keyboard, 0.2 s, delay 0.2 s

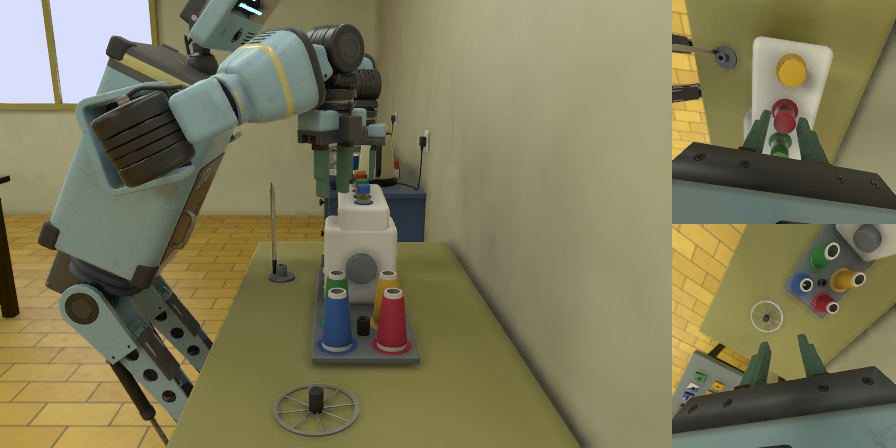R -4 174 839, 0 100 -1, 64 0 77, 38. L 60 232 1270, -1 100 0, 100 1 -9, 38. Base. Camera 517, 0 27 96, 100 0 0

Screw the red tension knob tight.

L> x38
